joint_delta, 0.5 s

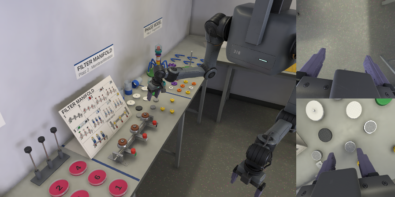R joints -19 9 21 119 17 -97 59, 306 -470 97, 5 -23 -97, -100 2 -5, 53. L joints 1 1 2 100 6 -101 -8, 438 275 61, 0 0 -100, 0 -100 0, 94. Torso joints 524. Base. Camera 1116 437 904, -54 -63 -56, -76 65 0

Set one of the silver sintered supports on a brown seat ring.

R486445620446552519492500 L500500500500500500500500 B500500500
